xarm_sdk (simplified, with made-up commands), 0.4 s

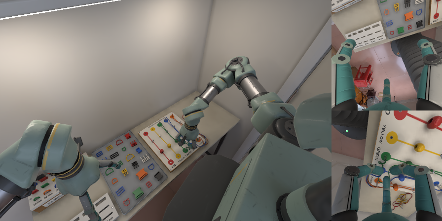R 336 -255 832, 1 0 -100, 91 -42 0, 17, tips 0 -17 133, 14 8 132, -14 8 132. L 405 172 1070, 0 0 -100, 0 -100 0, 142, tips 0 82 147, 71 -41 147, -71 -41 147. Base. Camera 159 149 1537, 43 -54 -73, -78 -62 -1
right.set_servo_cartesian([336.2, -254.8, 832.0, 179.7, -0.3, 65.4])
right.set_gripper_position(103)
right.move_thumb(0.0, -16.7, 132.8)
right.move_index(14.5, 8.4, 132.4)
right.move_middle(-14.5, 7.9, 132.5)
left.set_servo_cartesian([405.2, 171.7, 1070.2, -180.0, 0.2, 0.0])
left.set_gripper_position(850)
left.move_thumb(0.0, 82.0, 146.6)
left.move_index(71.1, -41.1, 146.5)
left.move_middle(-71.1, -41.0, 146.5)
base.move(0.0, 0.0, 0.0)

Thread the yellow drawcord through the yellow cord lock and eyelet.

right.set_servo_cartesian([368.9, -352.3, 841.7, 179.9, -0.3, 29.6])
right.set_gripper_position(104)
right.move_index(14.4, 8.0, 132.8)
right.move_middle(-14.7, 8.0, 132.4)
left.set_servo_cartesian([404.6, 170.8, 1070.6, -179.9, 0.2, 0.0])
